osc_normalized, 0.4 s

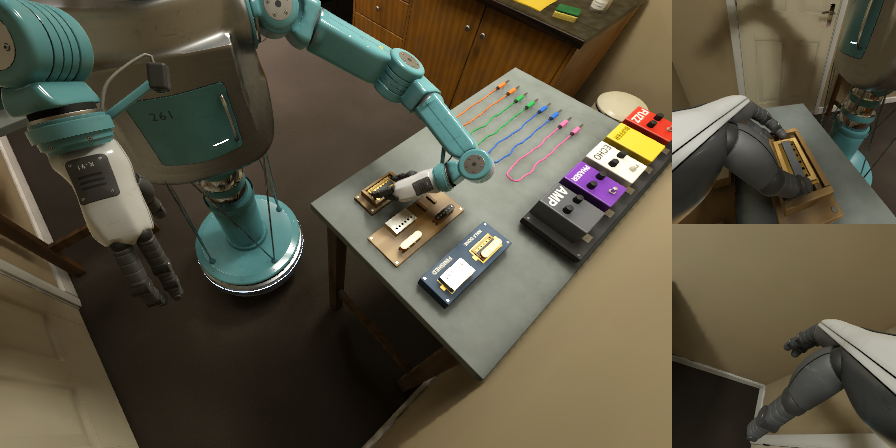R 552 -33 349, 0 0 -100, 100 0 0, 96, tips 15 -12 123, 21 106 124, 4 106 125. L 358 402 40, -67 -23 -71, -33 95 0, 42, tips 16 -7 124, 16 -84 125, 6 -45 63. Base. Camera 795 92 700, -49 20 -85, 36 93 1

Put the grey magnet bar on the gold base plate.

[0.000, 0.000, 0.000, 0.000, 0.000, 0.000, -1.00, 0.000, 0.000, 0.000, 0.000, 0.000, 0.000, 0.000, 0.000, 0.000, 0.045, 0.018, 0.071, 0.000, 0.000, 0.000, -0.02, -0.005, 0.014, -0.005, 0.000, -0.007, 0.000, 0.000, 0.000, 0.000, 0.000, 0.000, 0.000]
